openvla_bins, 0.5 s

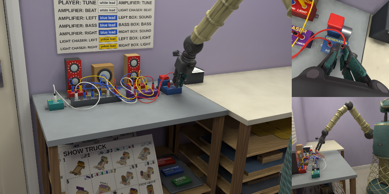R 158 -76 1509, -22 67 71, 91 -13 39, 10. Base. Camera 503, 3 -94 -34

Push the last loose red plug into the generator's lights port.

128 138 131 129 129 127 12 128 128 128
